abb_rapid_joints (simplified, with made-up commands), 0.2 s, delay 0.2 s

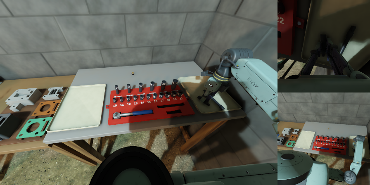R joints 103 103 -84 93 -77 95 -27, 532 -436 28, 0 0 -100, 32 -95 0, 14. Torso joints 580. Base. Camera 235 -13 460, 68 -11 -73, -16 -99 0
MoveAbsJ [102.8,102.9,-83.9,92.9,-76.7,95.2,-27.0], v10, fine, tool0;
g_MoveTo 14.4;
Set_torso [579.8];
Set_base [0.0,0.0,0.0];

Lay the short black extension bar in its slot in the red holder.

MoveAbsJ [102.7,103.4,-83.4,92.6,-76.3,95.7,-27.2], v30, fine, tool0;
g_MoveTo 0.4;
Set_base [0.1,0.0,0.0];
